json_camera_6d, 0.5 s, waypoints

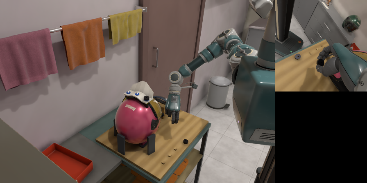R 201 152 1197, 0 87 50, -19 49 -85, 18, tips 15 31 124, 23 62 124, 6 66 125, -10 43 56, -22 42 51. Base. Camera 1639, 0 -87 -50
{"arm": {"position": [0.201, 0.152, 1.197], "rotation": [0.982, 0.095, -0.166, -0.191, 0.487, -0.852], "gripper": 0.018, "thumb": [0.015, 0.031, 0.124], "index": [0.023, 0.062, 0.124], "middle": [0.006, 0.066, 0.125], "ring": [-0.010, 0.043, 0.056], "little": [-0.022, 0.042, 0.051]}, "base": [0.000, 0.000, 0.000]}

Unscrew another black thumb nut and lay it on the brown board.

{"arm": {"position": [0.210, 0.236, 1.268], "rotation": [0.947, 0.163, -0.276, -0.320, 0.470, -0.823], "gripper": 0.004, "thumb": [0.015, 0.047, 0.119], "index": [0.022, 0.058, 0.123], "middle": [0.006, 0.056, 0.120], "ring": [-0.011, 0.042, 0.056], "little": [-0.022, 0.042, 0.051]}, "base": [0.000, 0.000, 0.000]}
